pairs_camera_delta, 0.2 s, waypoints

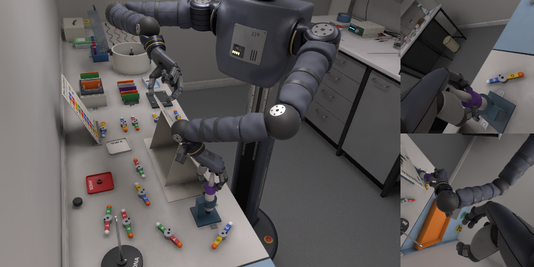R -117 -113 949, -27 91 -32, 96 29 2, 37, tips 15 20 124, 24 72 126, 6 73 125, -10 40 66, -22 39 60. L 35 174 1080, -5 81 58, -98 -14 11, 27, tips 18 -26 124, 23 -70 125, 5 -67 125, -10 -43 55, -22 -42 50. Base. Camera 902, 6 -82 -57

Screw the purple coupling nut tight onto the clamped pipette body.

R: position x=+0 y=+0 z=+0 grip=-1 thumb thumb_x=+0 thumb_y=+0 thumb_z=+0 index index_x=+0 index_y=+0 index_z=+0 middle middle_x=+0 middle_y=+0 middle_z=+0 ring ring_x=+0 ring_y=+0 ring_z=+1 little little_x=+0 little_y=+0 little_z=+0 | L: position x=+0 y=+0 z=-1 rotation rx=-0.3 ry=+0.8 rz=+0.8 grip=-15 thumb thumb_x=-2 thumb_y=-19 thumb_z=-6 index index_x=-1 index_y=+11 index_z=-3 middle middle_x=+0 middle_y=+8 middle_z=-3 ring ring_x=+0 ring_y=+0 ring_z=+0 little little_x=+0 little_y=+0 little_z=+0 | base forward=+0 left=+0 turn_left=+0.0
